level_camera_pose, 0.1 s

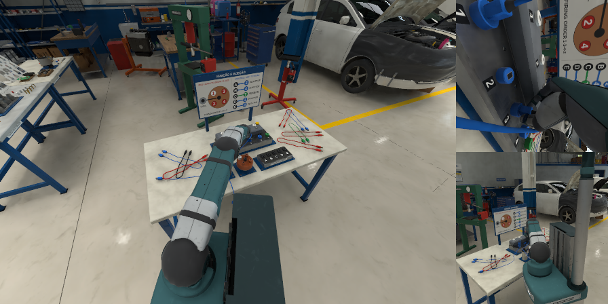R 152 728 885, 59 77 26, -40 0 92, 7, tips 17 32 124, 16 62 125, 7 45 64. Base. Head -85 45. Camera 1628, 0 71 71, 100 0 0
R538682471559577526460500592007t500500500i500500500m500500500 B500500500 E500500

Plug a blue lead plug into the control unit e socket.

R538682471559577526460500592011t499497500i499503500 E499500
